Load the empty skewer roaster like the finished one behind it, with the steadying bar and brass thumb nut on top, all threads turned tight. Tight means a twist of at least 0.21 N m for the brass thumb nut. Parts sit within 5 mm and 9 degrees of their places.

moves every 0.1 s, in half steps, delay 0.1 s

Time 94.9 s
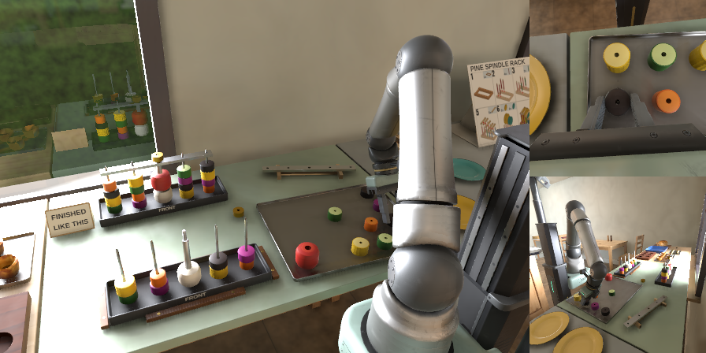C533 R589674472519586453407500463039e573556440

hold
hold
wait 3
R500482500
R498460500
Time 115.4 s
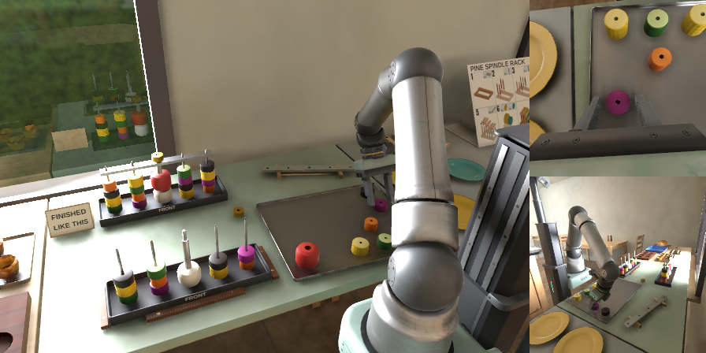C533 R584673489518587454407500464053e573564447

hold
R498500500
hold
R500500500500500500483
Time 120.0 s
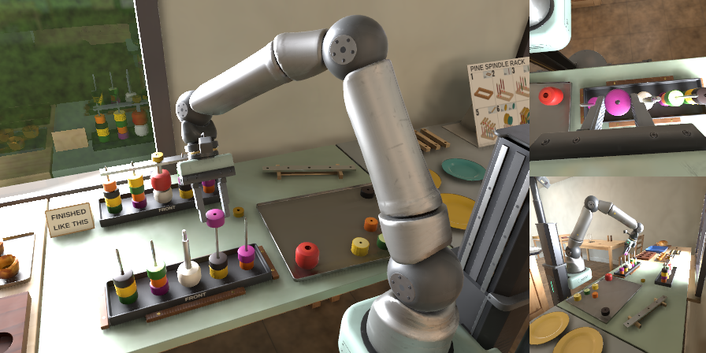C533 R474635423518587453407500464039e534543413

R500540500
R500548500
R500556500
R500558500
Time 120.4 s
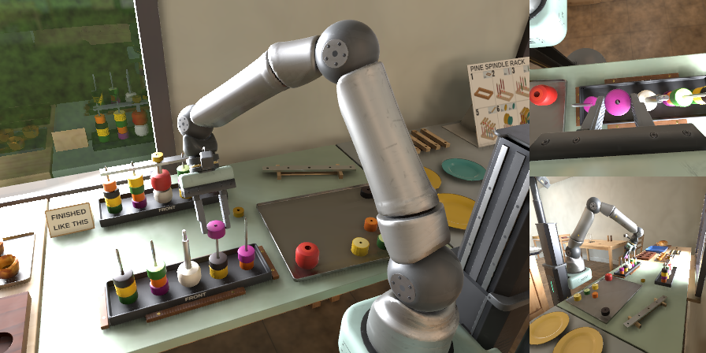C533 R474644423518586453407500464039e532545416

R500556500
R500548500
R500538500
R500524500
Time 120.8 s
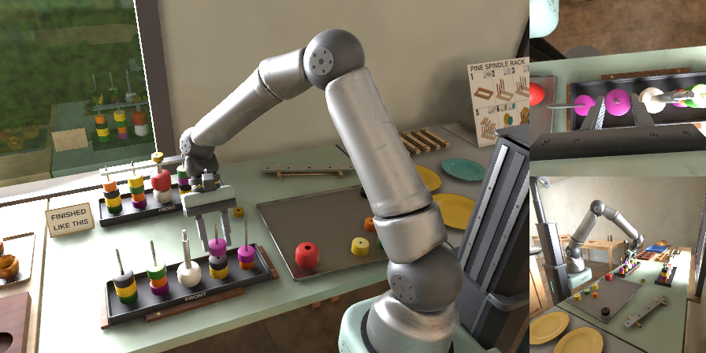C533 R474656422518586453407500464039e528550420

R500516500500500500510
R500506500500500500508e502504508
hold
hold
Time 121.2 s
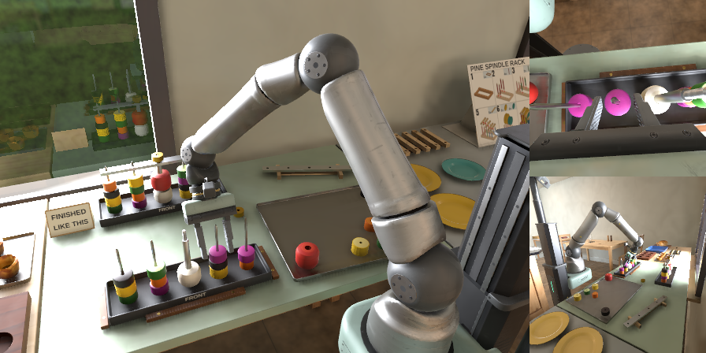C533 R474660422519586453407500463047e526551422

R500500500
hold
hold
R496484510
R492464520
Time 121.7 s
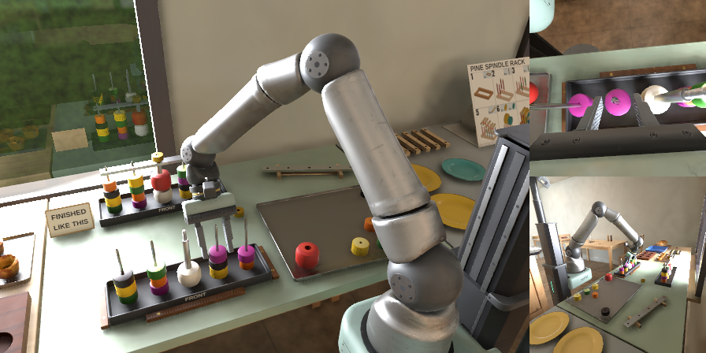C533 R474660423519586453407500464047e527551422

R487438532
R489420542
R519424544
R557436539
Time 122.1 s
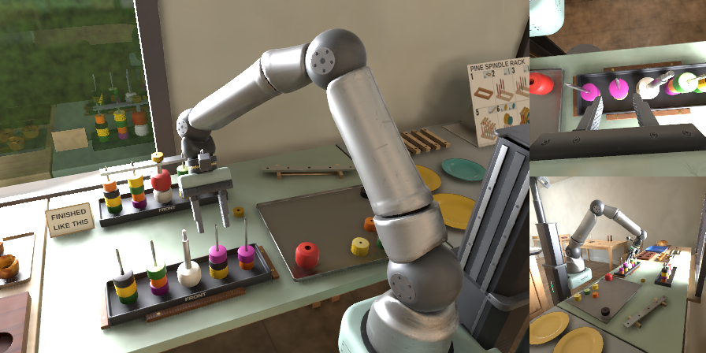C533 R472645431518587453407500464047e529549420

R585456530
R599474522e559466477
R604488515e559468475
R606494513500500500508e551472471
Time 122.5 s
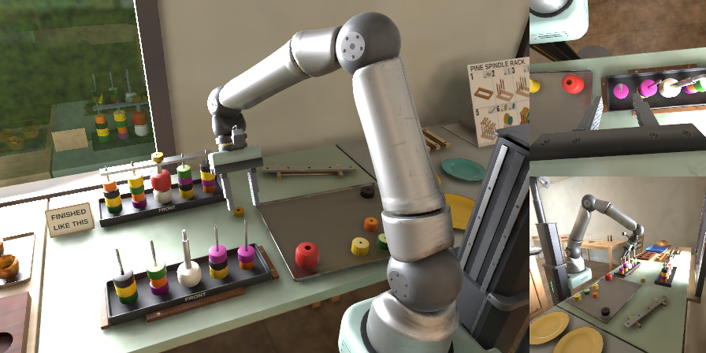C533 R491637437518587453407500464047e540542415

R606502511e545476473
R606510511
R604520511
R602526512
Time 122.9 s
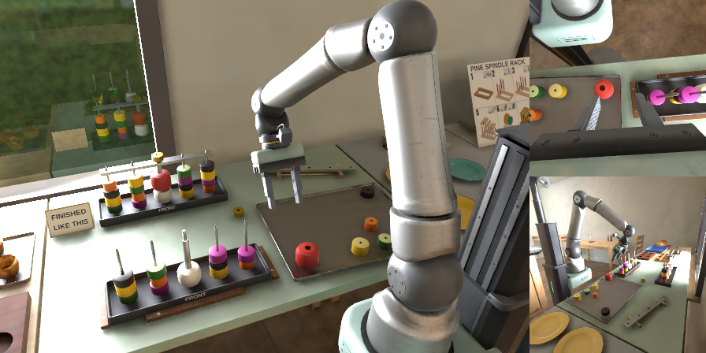C533 R515638439518587453407499464055e551536409

R602532512
R600538512
R598544512
R594548512e527506521
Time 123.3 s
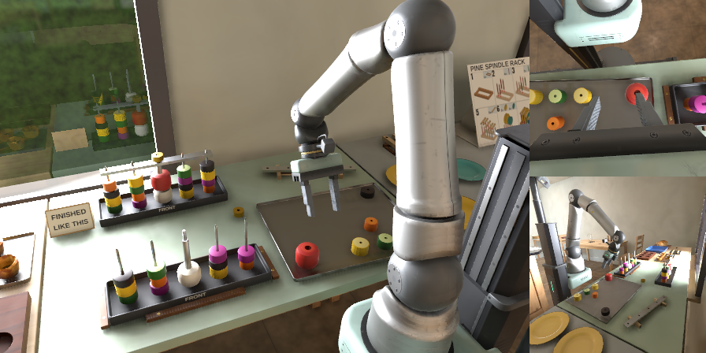C533 R537646442518587453407499464055e557535408

R592550510e529510525
R586550508e523512527
R562542506e515512528
R536532505e509510522
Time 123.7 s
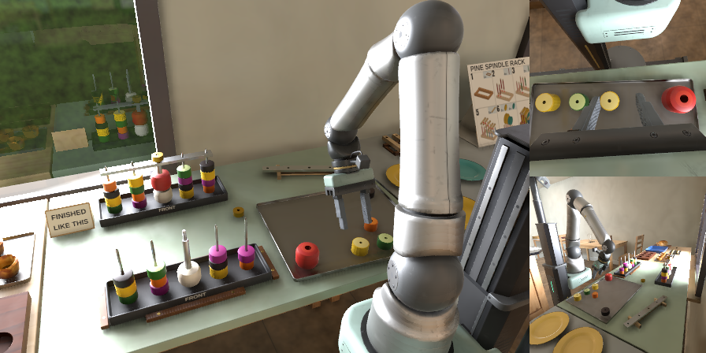C533 R557657444518587453407499464055e562537414

R516518502
hold
hold
hold
R500520500
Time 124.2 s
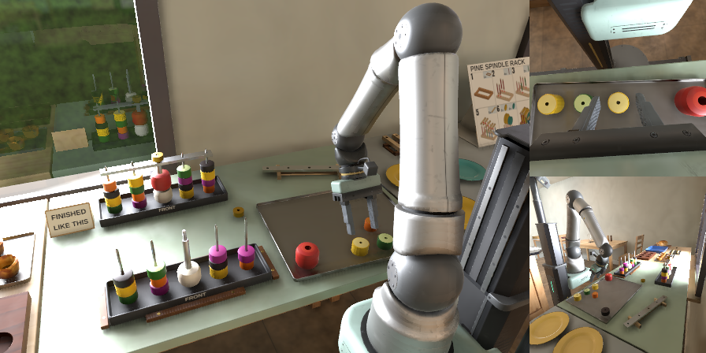C533 R560660444518587453407500464055e563539417

R500540500
R500550502
R500552500
R500542500
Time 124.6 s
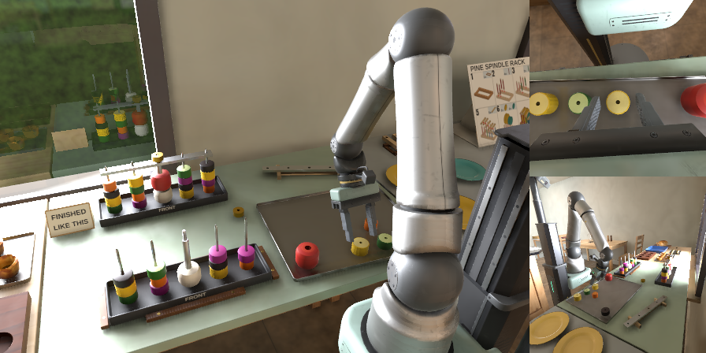C533 R560667444518587453407500464055e563542422

R500526500
R500512500
hold
hold
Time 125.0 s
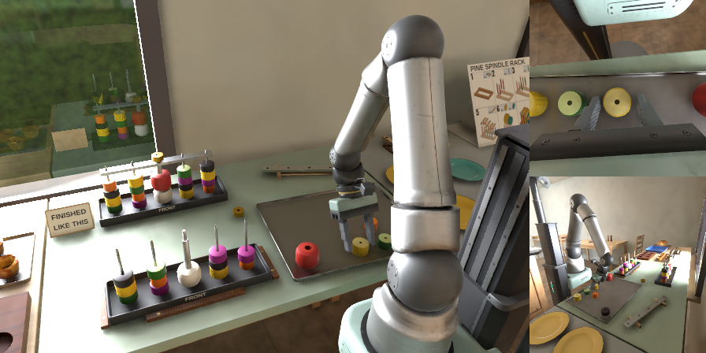C533 R560674444518587453407500464055e562545427

hold
R500500500500500500482
hold
hold
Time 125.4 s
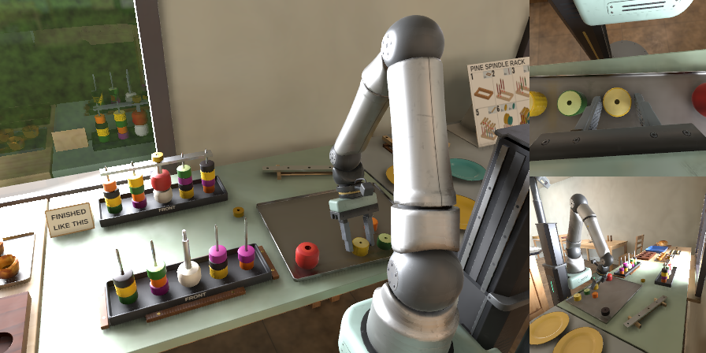C533 R560674444518587453407500464041e562545427

hold
R500490500
R500472500
R488452496
